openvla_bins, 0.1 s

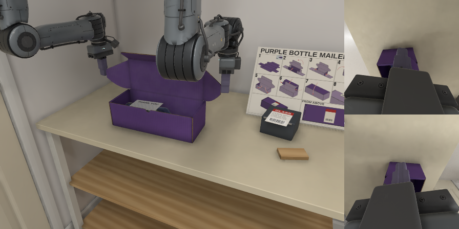R 188 -91 942, 4 88 47, -16 47 -87, 0. L -297 -184 1150, 3 88 47, 65 -38 66, 0. Base. Camera 567, -3 -88 -47

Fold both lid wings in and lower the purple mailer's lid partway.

121 130 126 128 125 126 1 130 132 121 128 131 130 3 128 128 128
